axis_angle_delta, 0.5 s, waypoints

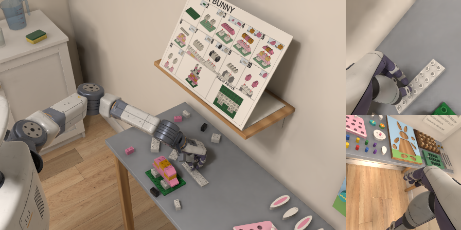R 444 -238 1027, 0 0 -100, 100 0 0, 96, tips 15 -12 123, 21 106 124, 4 106 125, -13 107 122, -28 104 102. L 589 356 821, 0 0 -100, -97 -26 0, 0, tips 15 -38 125, 16 -56 125, 6 -44 74, -10 -40 66, -21 -39 60. Base. Camera 449 -612 1944, 4 75 -66, 100 -6 0

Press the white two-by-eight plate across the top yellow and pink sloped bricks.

right position: 0.0 0.0 0.0
left position: 0.0 0.2 1.9; rotation: 0.83 -0.39 0.41 0.1; gripper: 0.0; thumb: -0.1 0.1 0.0; index: 0.0 0.0 0.0; middle: 0.0 0.0 0.0; ring: 0.0 0.0 0.0; little: 0.0 0.0 0.0
base: 0.0 0.0 0.0
